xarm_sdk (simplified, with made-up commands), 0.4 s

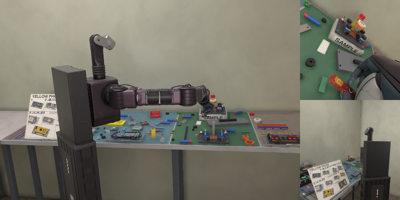R 620 -160 101, 3 1 -100, 91 41 3, 8, tips 14 22 91, 16 47 92, 5 37 57, -8 35 50, -18 34 45. Base. Camera -566 -1380 669, 53 81 -26, 82 -56 -5
arm.set_servo_cartesian([619.7, -159.6, 101.0, 178.3, 0.0, 114.0])
arm.set_gripper_position(81)
arm.move_thumb(14.3, 21.5, 90.9)
arm.move_index(15.7, 47.0, 92.1)
arm.move_middle(5.2, 36.6, 56.9)
arm.move_ring(-8.1, 35.2, 50.3)
arm.move_little(-17.6, 33.8, 45.4)
base.move(0.0, 0.0, 0.0)

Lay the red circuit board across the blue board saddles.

arm.set_servo_cartesian([567.4, -239.0, 87.5, 176.2, -0.4, 130.1])
arm.set_gripper_position(45)
arm.move_thumb(14.6, 23.4, 89.5)
arm.move_index(16.6, 43.7, 90.5)
arm.move_middle(5.2, 36.6, 57.5)
arm.move_ring(-8.2, 34.9, 50.6)
arm.move_little(-17.1, 33.3, 45.8)
base.move(0.0, 0.1, 0.0)
